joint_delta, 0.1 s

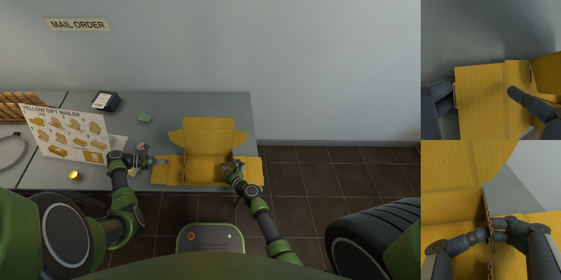R joints -14 -22 91 85 -23 14, 474 -117 51, 88 -7 -47, -7 -100 1, 0, tips 0 -8 126, 12 6 130, -12 6 130. L joints 30 7 65 64 -105 41, 483 249 24, 33 -50 -80, -20 -87 46, 48, tips 0 33 130, 12 -32 131, -12 -32 131. Torso joints 715. Base. Head 0 60. Camera 97 0 925, 50 0 -87, 0 -100 0

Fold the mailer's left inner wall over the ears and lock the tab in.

R512517490400476630500t500516488i500487491m500484489 L488468593495492590501t500500500i500500499m500501500 B500500500
